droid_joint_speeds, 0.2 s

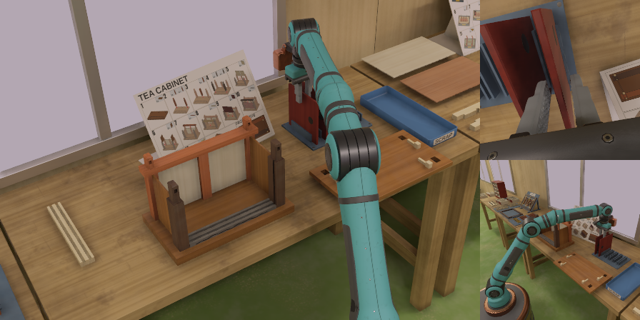R joints 15 32 57 0 91 -24, 933 -232 953, 0 0 -100, -16 99 0, 24. Base. Camera -668 596 2042, 75 -28 -59, -38 -92 -5

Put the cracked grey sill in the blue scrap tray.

[0.00, 0.01, -0.16, 0.00, 0.15, -0.02, 0.78, 0.000, 0.000, 0.00]
